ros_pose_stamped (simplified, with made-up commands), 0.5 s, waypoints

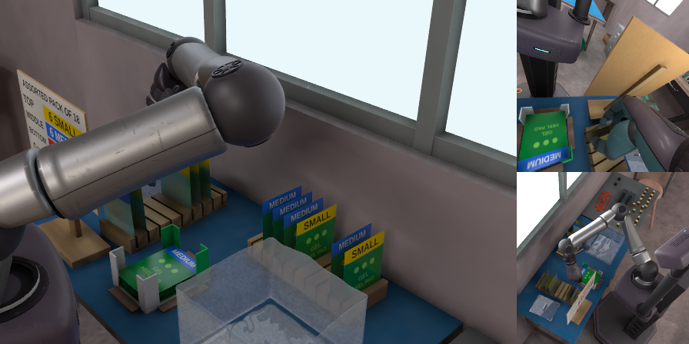R 342 244 159, 2 -12 -99, -90 43 -7, 14, tips 15 26 124, 15 68 125, 6 43 74, -10 40 66, -21 39 60. Base. Camera 51 -711 707, 43 77 -48, 87 -49 1
pose: {position: {x: 0.3416, y: 0.2444, z: 0.1590}, orientation: {x: 0.529, y: -0.846, z: 0.058, w: 0.024}}
gripper: {position: 0.0143}
thumb: {thumb_x: 0.0151, thumb_y: 0.0262, thumb_z: 0.1239}
index: {index_x: 0.0148, index_y: 0.0677, index_z: 0.1254}
middle: {middle_x: 0.0062, middle_y: 0.0433, middle_z: 0.0738}
ring: {ring_x: -0.0096, ring_y: 0.0399, ring_z: 0.0664}
little: {little_x: -0.0211, little_y: 0.0388, little_z: 0.0596}
base: {forward: 0.0000, left: 0.0000, turn_left: 0.000}

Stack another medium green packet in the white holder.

pose: {position: {x: 0.3163, y: 0.2838, z: 0.1661}, orientation: {x: 0.770, y: -0.638, z: 0.010, w: 0.003}}
gripper: {position: 0.0142}
thumb: {thumb_x: 0.0151, thumb_y: 0.0264, thumb_z: 0.1240}
index: {index_x: 0.0154, index_y: 0.0672, index_z: 0.1254}
middle: {middle_x: 0.0061, middle_y: 0.0434, middle_z: 0.0740}
ring: {ring_x: -0.0097, ring_y: 0.0397, ring_z: 0.0658}
little: {little_x: -0.0214, little_y: 0.0392, little_z: 0.0593}
